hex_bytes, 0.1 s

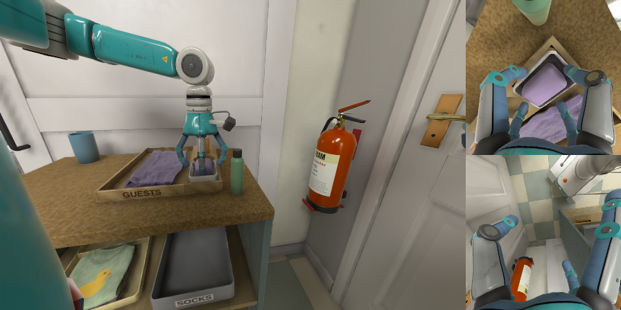R 296 39 119, 1 100 -1, -73 1 68, 98, tips 0 -56 123, 96 0 108, 0 56 123, -96 0 108. L -78 155 373, -1 100 0, 16 0 -99, 79, tips 0 48 123, 42 0 123, 0 -45 123, -40 0 122. Base. Head 43 20. Camera 209, 0 34 94, 100 0 0

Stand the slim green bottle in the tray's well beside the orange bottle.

800800800800800800379800800800800800800800800800800800800800800800800800800608800800800800800800800800800800800800800800800800800
